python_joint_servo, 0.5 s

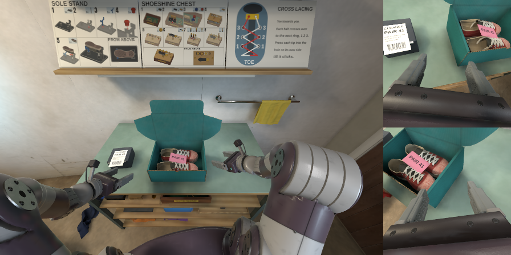R joints 36 -19 47 121 -92 -48 -141, 395 -228 173, 70 41 -59, 50 -86 0, 77. L joints 37 -11 36 128 -89 -48 -146, 394 236 172, 70 -40 -59, -49 -87 0, 77. Torso joints 602. Base. Camera 25 -13 709, 76 -14 -64, -18 -98 0
right.servo_j([0.633, -0.330, 0.816, 2.118, -1.602, -0.835, -2.458])
right.gripper.move(0.077)
left.servo_j([0.651, -0.199, 0.634, 2.232, -1.551, -0.833, -2.545])
left.gripper.move(0.077)
torso.move(0.602)
base.move(0.000, 0.000, 0.000)

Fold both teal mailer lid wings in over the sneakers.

right.servo_j([0.635, -0.330, 0.816, 2.118, -1.604, -0.836, -2.458])
left.servo_j([0.651, -0.202, 0.635, 2.235, -1.550, -0.833, -2.547])
base.move(0.042, 0.055, -0.161)
